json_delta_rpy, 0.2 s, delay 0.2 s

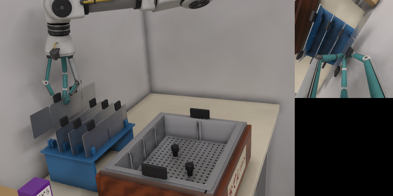R 755 -338 981, 13 -6 -99, 90 -42 14, 0, tips 0 -5 198, 3 3 199, -4 3 199. Base. Camera 456 583 1325, 5 -93 -36, -100 -2 -9

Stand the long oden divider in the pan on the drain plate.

{"arm": {"position": {"x": -48.6, "y": 22.6, "z": 3.7}, "rotation": {"roll": 0.6, "pitch": 0.6, "yaw": 0.0}, "grip": 0.32}}
